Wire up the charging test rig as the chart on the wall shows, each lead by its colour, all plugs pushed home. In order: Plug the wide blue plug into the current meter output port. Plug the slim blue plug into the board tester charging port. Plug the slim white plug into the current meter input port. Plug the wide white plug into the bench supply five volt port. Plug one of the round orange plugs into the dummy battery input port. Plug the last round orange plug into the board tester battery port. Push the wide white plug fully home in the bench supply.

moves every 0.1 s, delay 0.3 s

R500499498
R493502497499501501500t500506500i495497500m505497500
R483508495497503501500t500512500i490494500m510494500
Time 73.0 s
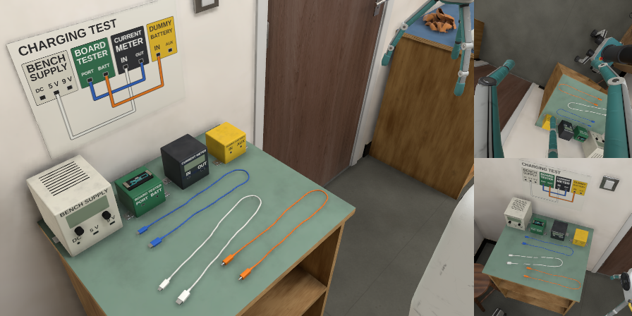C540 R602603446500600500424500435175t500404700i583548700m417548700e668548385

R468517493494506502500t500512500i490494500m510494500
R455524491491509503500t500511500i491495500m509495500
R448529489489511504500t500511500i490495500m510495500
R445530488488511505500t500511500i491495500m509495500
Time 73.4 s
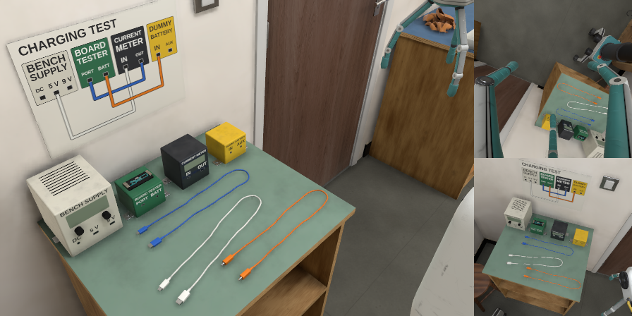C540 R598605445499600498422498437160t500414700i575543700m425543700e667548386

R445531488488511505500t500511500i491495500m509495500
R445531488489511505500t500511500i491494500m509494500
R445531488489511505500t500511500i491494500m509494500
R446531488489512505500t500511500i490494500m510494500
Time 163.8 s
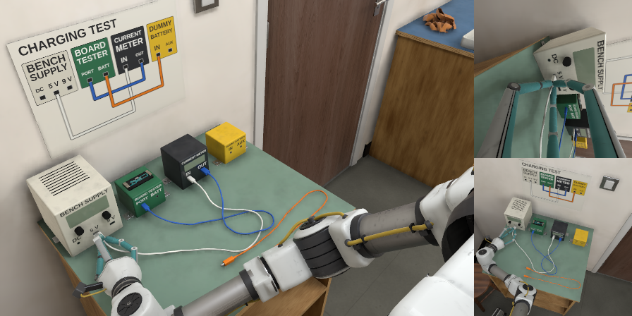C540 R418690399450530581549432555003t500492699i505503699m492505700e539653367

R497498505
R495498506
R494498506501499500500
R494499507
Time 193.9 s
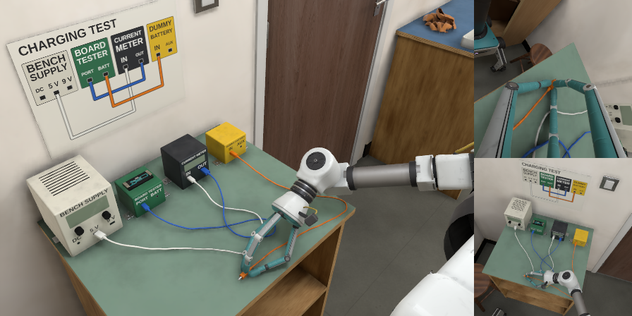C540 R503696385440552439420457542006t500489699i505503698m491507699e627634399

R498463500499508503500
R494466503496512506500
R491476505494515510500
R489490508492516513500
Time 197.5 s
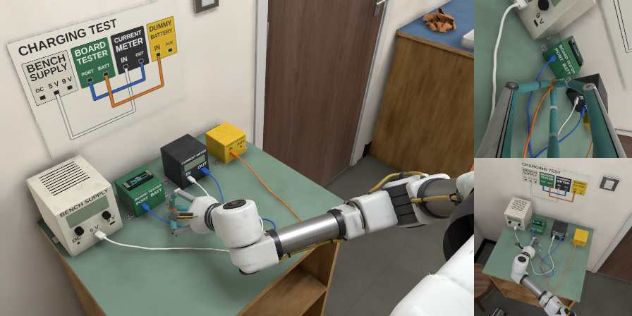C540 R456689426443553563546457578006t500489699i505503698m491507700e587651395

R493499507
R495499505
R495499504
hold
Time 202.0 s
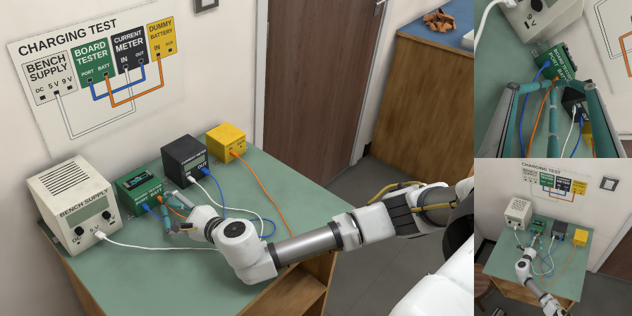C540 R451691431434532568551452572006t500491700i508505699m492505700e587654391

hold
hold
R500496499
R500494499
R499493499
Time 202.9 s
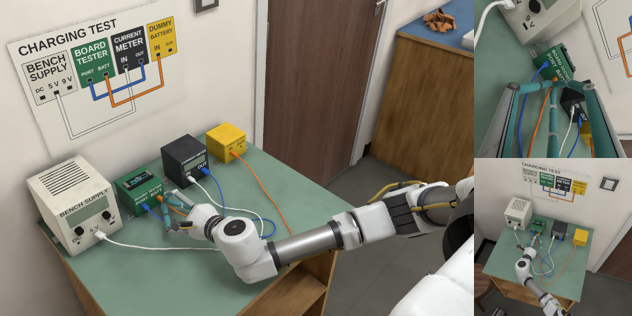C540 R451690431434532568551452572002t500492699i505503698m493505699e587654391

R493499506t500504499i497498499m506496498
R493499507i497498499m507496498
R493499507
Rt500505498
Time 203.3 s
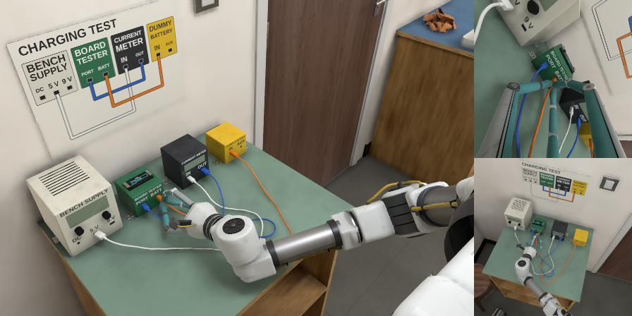C540 R450689431434532568551452572002t500492699i504503697m492504698e586654391

R495498505
hold
hold
R497497502t500503499i500500501m506499499
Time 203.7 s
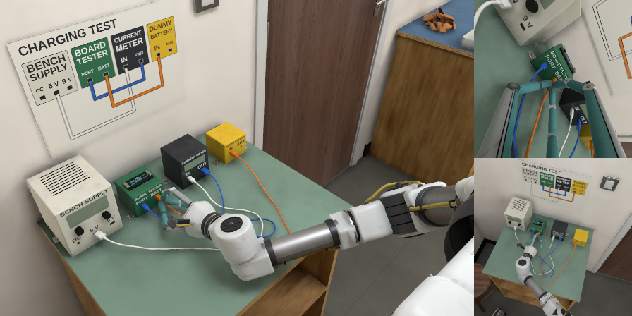C540 R449689432434533568551452572001t500491699i503502697m492503699e585654391

R499497500t500493500i510506502m496504500
R500497499t500482501i520512503m486510501
R501498497t500479501i522513502m482511501
R503499495
R505498494m494504500e505498502
R508497490t500498500e509498502
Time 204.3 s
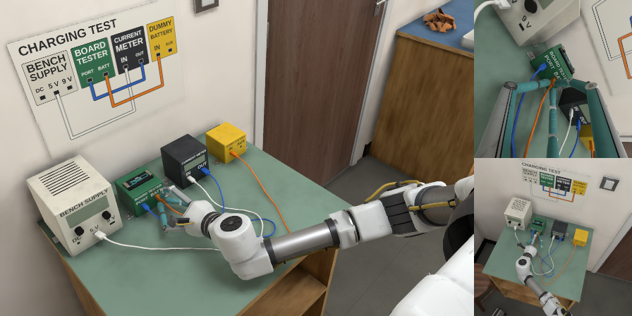C540 R449689433434532568551452572019t500483699i513508699m487507699e585654391

R512493486e512499501
R515488482e515500500
R517481481e516499501
R517472480t500501500e516497503
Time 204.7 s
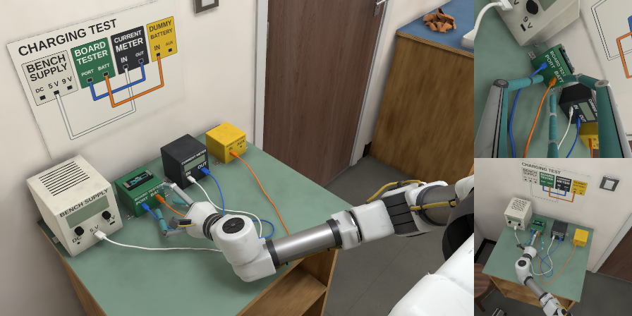C540 R451689431434532568551452572049t500469700i527516699m473515700e587654391

R517465480e516495505
R516460480e513494506
R515460482e511494506
R512464485e507495505
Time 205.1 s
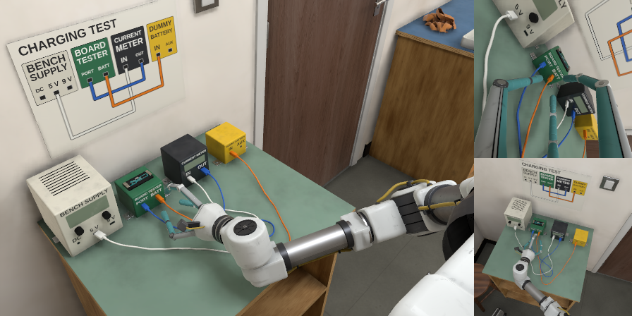C540 R457683425434532568551452572050t500468700i527516699m473516700e592654392

R509472489e505496504
R505483494e503497503
hold
R500497498
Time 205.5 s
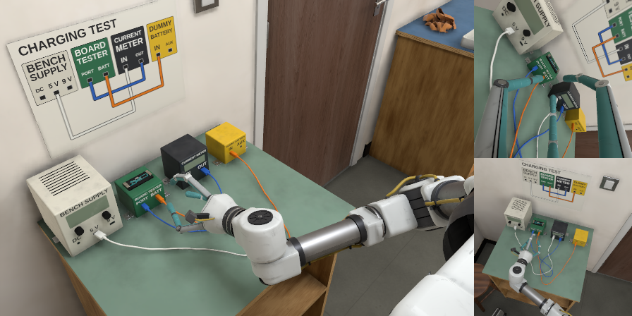C540 R462669419434532568551453572049t500469700i527516699m473516700e596652394

hold
hold
R489502494500499500500t500504500i498498500m503498500
R478506490500497500500t500509500i493496500m508496500
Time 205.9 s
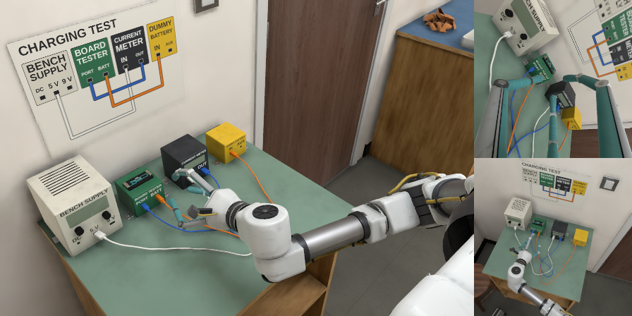C540 R464665418434532568551452572049t500469700i527516699m473516700e596651394

R464510484500495500500t500502500i498499500m502499500e475505496
R456513479500493500500t500512497i486492496m514492496e469504495
R451515477500492500500t500504500i498499500m502498500e466504493
R449516476500492500500t500503500i498499501m503498501e465505492
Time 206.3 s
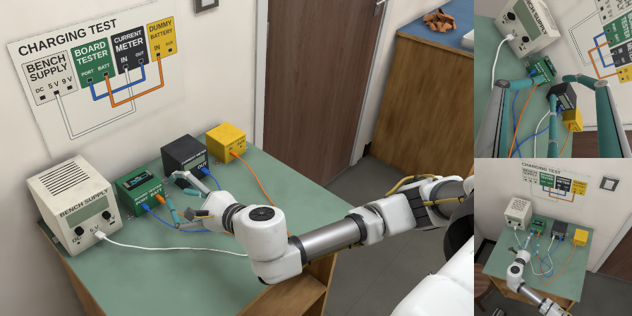C540 R460666416433532567550453572041t500474700i524514699m476514700e594652393

R449516477500492500500t500507498i492495498m509495498e464504491
R449518478499492500500t500521492i474485489m526485489e464503490
R451522483499492500500t500501500i498499500m502499500e466501489
R455527488500493500500t500489504i511506505m488507505e469501489
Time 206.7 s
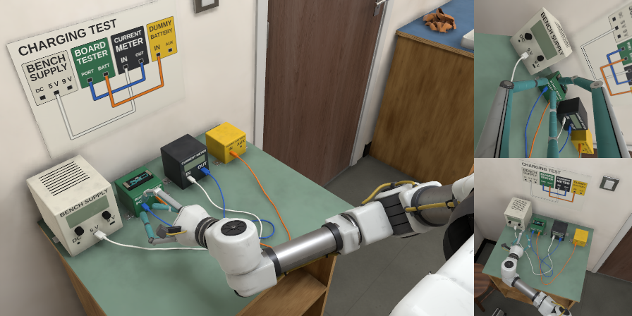C540 R443672408428532561544452576028t500480699i518511699m483510699e581654390

R467529496e477501490
R479527502
R489520505m498501500
R494514503
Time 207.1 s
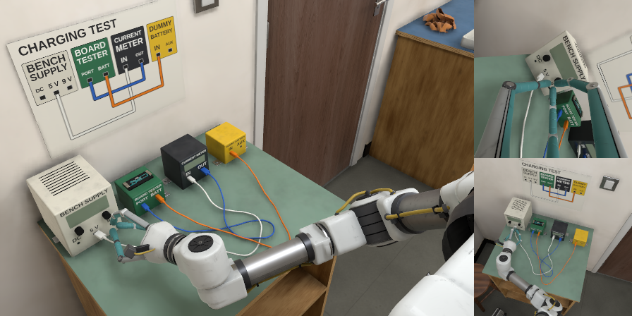C540 R425680401423532555537453580014t500485698i512506698m489506698e568655385

R496508502
hold
R499501500
hold
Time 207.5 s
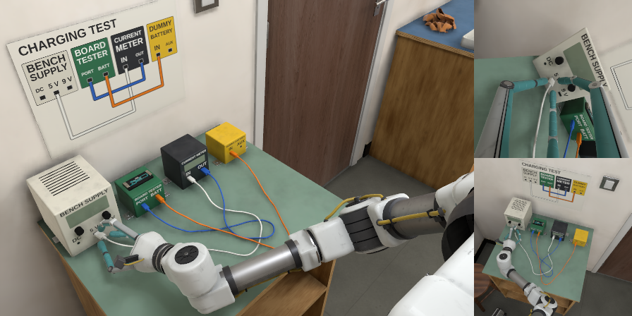C540 R419688402422532553536453581026t500481699i517509700m483509700e563656382

hold
R500500499t500505500i495497500m505497500
R500502499t500511500i491495500m510495500
Rt500504499i495497498m505497498
R500501498t500501500i499500500m501500500
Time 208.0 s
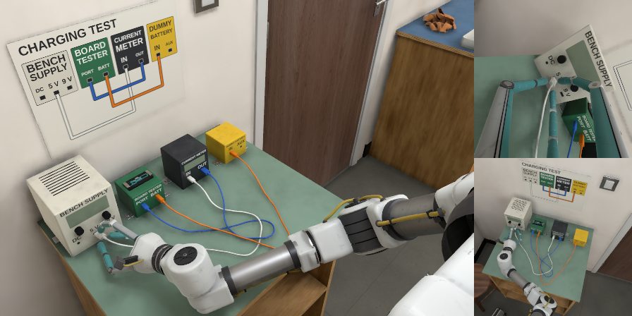C540 R419690403422532553535453581026t500481699i517509700m483509700e563656382

Rt500499500i500501500m499500500
Rt500505499i495497499m505497499
R498499498500503500500t500501500i499499500m501499500
R496499497500506500500i500499500m501500500
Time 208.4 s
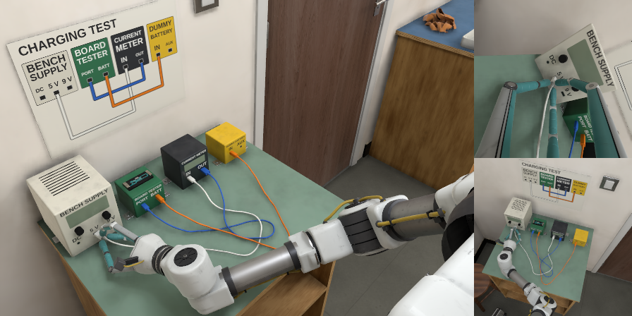C540 R419690403422532553535453581012t500487699i511506699m489506699e563656382

R494498494500510500500t500502499i497499499m503498499
R494498493500513500500i496498499e476503480
R493498493500513500500t500503499
R494498494500511500500
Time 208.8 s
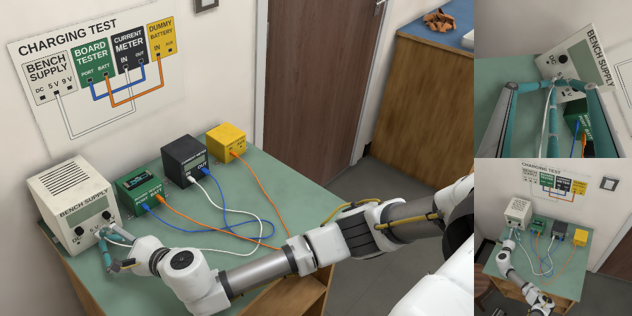C540 R418691402424532557539453579008t500489699i508505699m491505699e561657380

R496498496500507500500
hold
hold
hold
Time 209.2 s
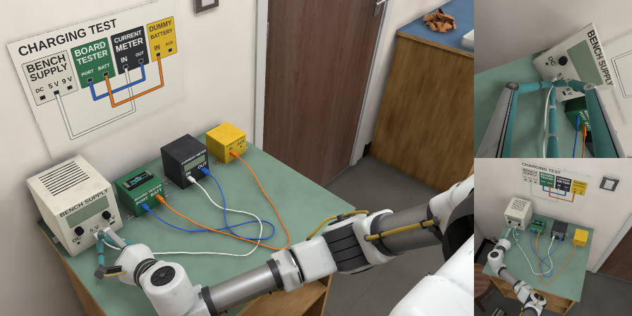C540 R417690401433533567550453573005t500491698i506504698m491504699e553658373

R499498500
R500497501
R498497502
R497498503
R495498505
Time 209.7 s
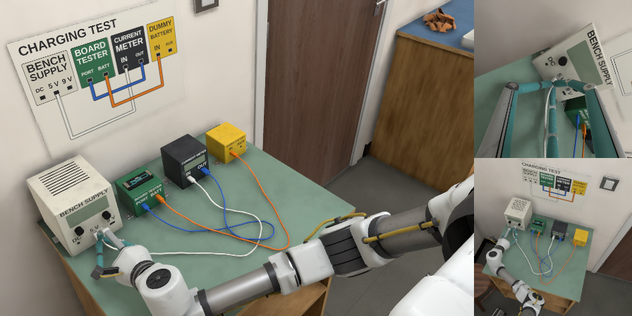C540 R417690401434533568551453572005t500491698i506503698m491504699e552658371

R494498506
R493498507
R493498507
hold
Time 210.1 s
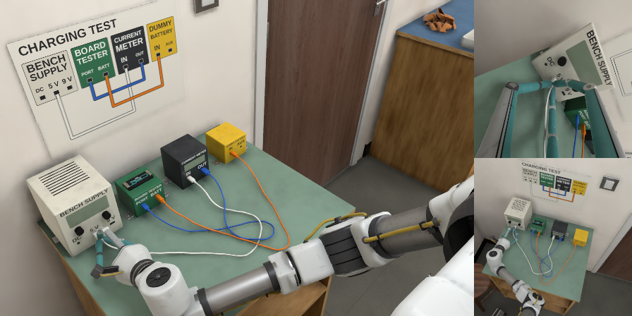C540 R417690402434533568551453572005t500491698i506503698m490503698e552658371

hold
hold
R495497505t500501500i499500500m503500500
R496497504t500500501i500500501m500500501
R498498503t500499500i501500500m499501500
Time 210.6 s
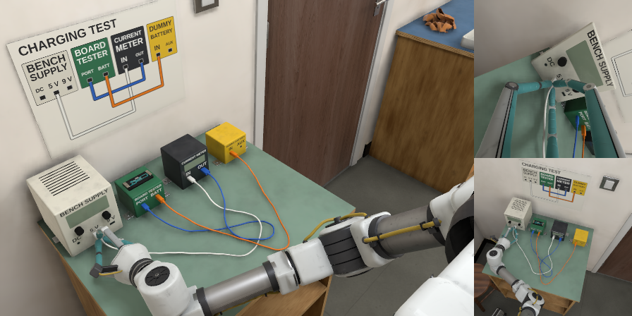C540 R416690402434533568551453572005t500491698i506503698m490503698e551658371

R499498502t500498500i502501500m498501500
R500498500t500497500i502501499
R502497497t500496501i503502500m497502501
R507496492t500488502i510506501m490507502
R512494487t500481501i515509501m487510501e509504502
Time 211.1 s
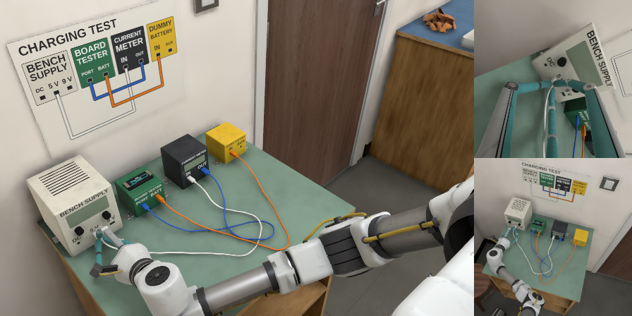C540 R416690402434533568551453572006t500491697i507504698m489503697e551658371

R516488483t500484501i515509501m488510501e512504502
R517481481e512504502
R517473480i505503500e511504502
R517465479i502501500e509503502
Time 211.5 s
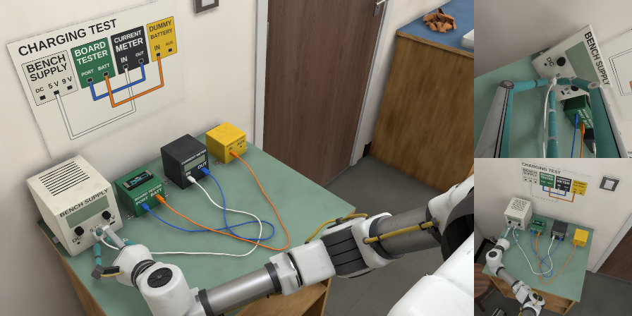C540 R418689400434533568551453572030t500477699i517510699m480510699e553659371

R517460481e507502502
R515459483e504501502
R512465486e501500501
R509473489e499499501
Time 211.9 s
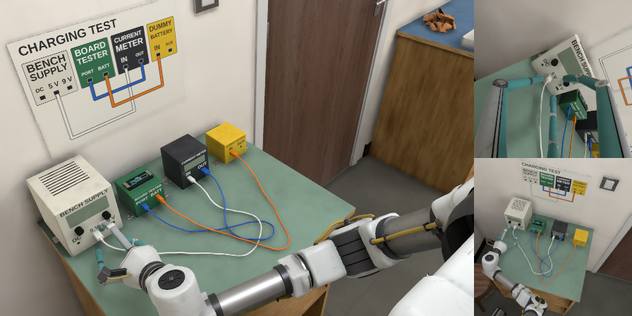C540 R424680393434533568551453572049t500469699i527515699m473516699e558661372

R505483493
hold
hold
hold
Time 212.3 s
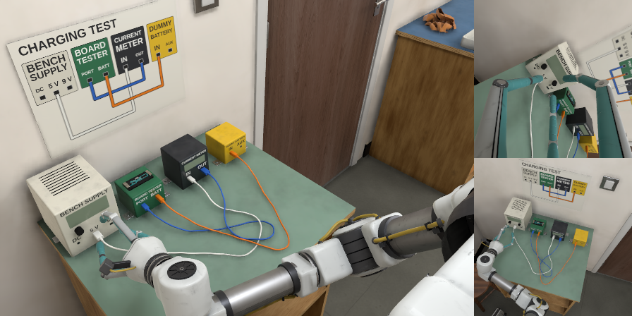C540 R429668388434533568551453572049t500469699i527515699m473516699e559661373

hold
hold
hold
hold
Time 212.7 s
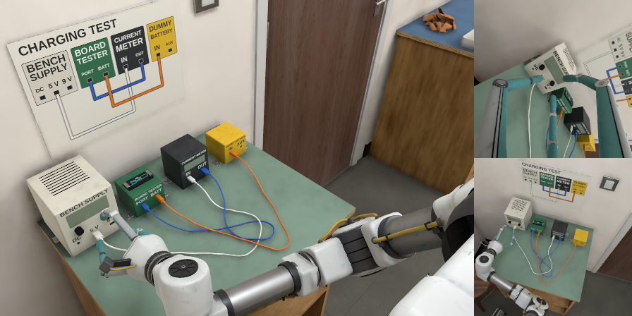C540 R430666388434533568551453572049t500469699i527515699m473516699e559661373

hold
hold
hold
hold
